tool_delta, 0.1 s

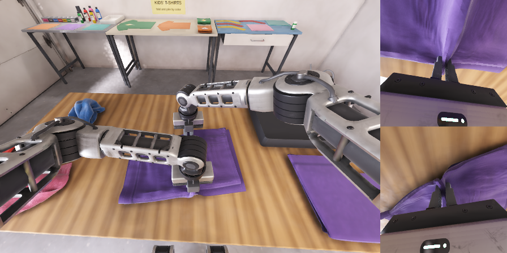R -7 483 381, 0 100 0, 100 0 7, 11. L 7 482 168, 0 100 0, 100 0 7, 9. Base. Head 0 48. Camera 520, 0 74 67, 100 0 0

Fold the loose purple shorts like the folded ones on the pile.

R500499479500499501495 L500500480500500500496 B500500500
